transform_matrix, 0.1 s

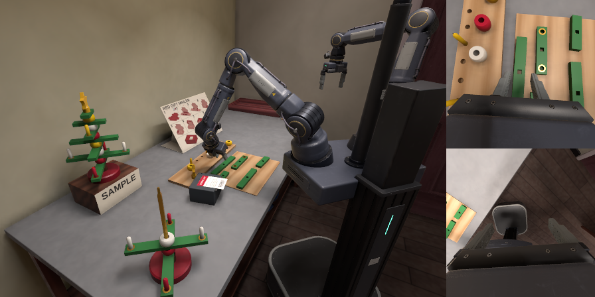R 408 -180 376, 0 0 -100, 0 -100 0, 110. L 358 445 78, 38 -42 -82, -74 -67 0, 40. Base. Camera -652 720 656, 86 -24 -45, -28 -96 -1
right matrix: 1.000 0.000 -0.002 0.408 0.000 -1.000 -0.001 -0.180 -0.002 0.001 -1.000 0.376; gripper: 0.110
left matrix: 0.555 -0.738 0.383 0.358 -0.607 -0.675 -0.421 0.445 0.569 0.002 -0.822 0.078; gripper: 0.040
base: 0.000 0.000 0.000

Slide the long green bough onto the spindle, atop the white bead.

right matrix: 1.000 -0.001 -0.002 0.407 -0.001 -1.000 0.000 -0.180 -0.002 0.000 -1.000 0.376
left matrix: 0.553 -0.738 0.387 0.358 -0.607 -0.675 -0.420 0.446 0.571 -0.003 -0.821 0.074
